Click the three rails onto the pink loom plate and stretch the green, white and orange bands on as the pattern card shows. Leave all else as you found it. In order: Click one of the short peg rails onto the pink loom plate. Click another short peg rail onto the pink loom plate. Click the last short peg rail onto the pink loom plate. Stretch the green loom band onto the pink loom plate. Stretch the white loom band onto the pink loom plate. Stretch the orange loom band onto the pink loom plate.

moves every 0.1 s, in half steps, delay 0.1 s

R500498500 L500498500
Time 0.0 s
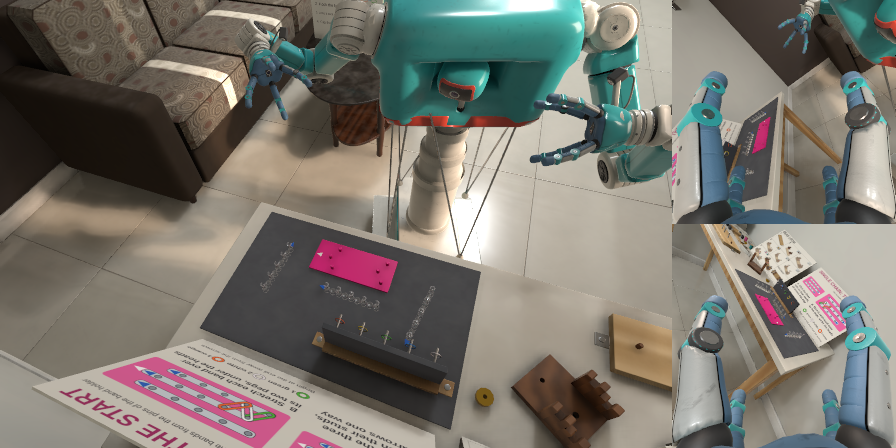C553 R459622438537515408407507463126t500427623i572500623m500572623r428500623e477660529 L588614387404516521520492598126t500573623i573500623m500427623r427500623e662665410

Lt500493503i496500502m500504502r504500502
Lt500469509i483500506m500517506r517500506
Lt500442506i464500509m500536509r536500509
Lt500423491i454500506m500546506r546500506
Lt500433480i459500502m500541502r541500502
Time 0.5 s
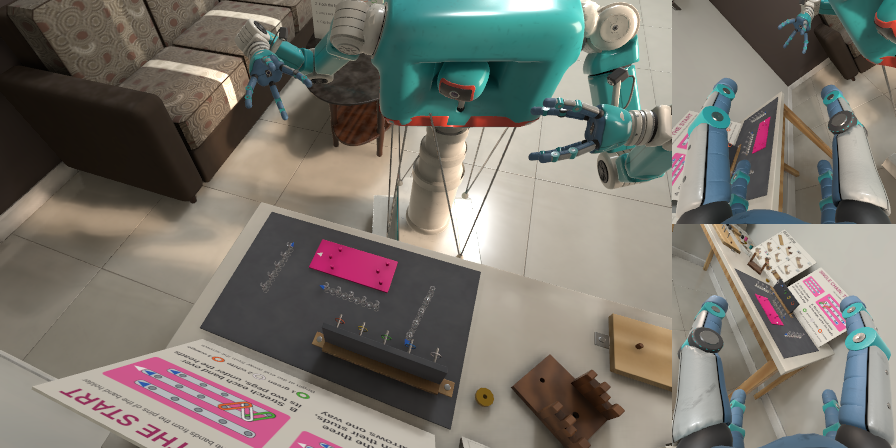C553 R459622438537515408407507463126t500427623i572500623m500572623r428500623e477660529 L588615387404516521520492598091t500545632i559500628m500441628r441500628e662665410

Li473500499m500527499r527500499
Li494500500m500506500r506500500
Lt500497498i497500499m500504499r503500499
Lt500501500i494500493m500508492r506500493
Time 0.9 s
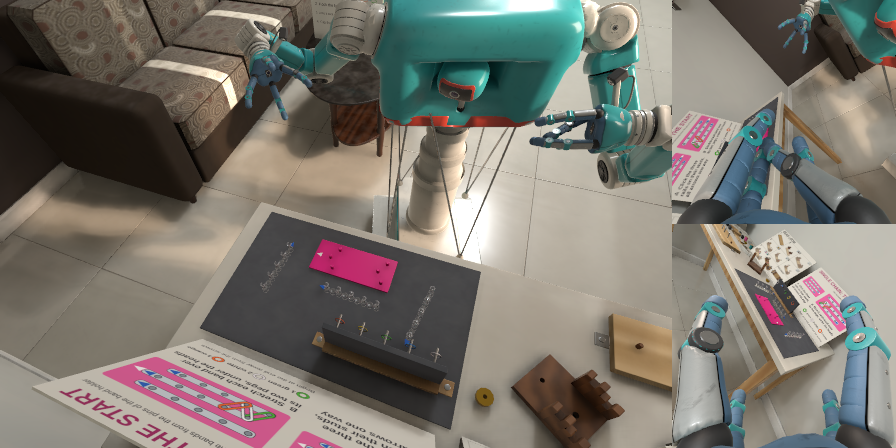C553 R459622438537515408407507463126t500427623i572500623m500572623r428500623e477660529 L588614387404516521520492598000t500482615i522500631m500476632r478500631e662665410

Lt500509505i490500478m500510478r510500478
Lt500516508i498500465m500504464r502500465
Lt500516508i505500469m500502466r495500469
Lt500513506i509500480m500505475r491500480
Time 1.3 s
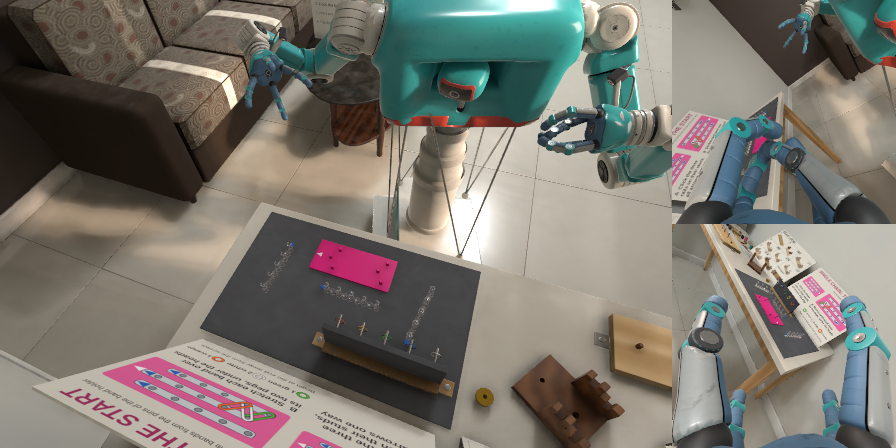C553 R459622438537515408407507463126t500427623i572500623m500572623r428500623e477660529 L588614387404516521520492598000t500485616i510500612m500477619r490500612e662665410

Lt500504501m500499489
Lt500503501i503500496m500498496r497500496
hold
Ri502500499r498500499
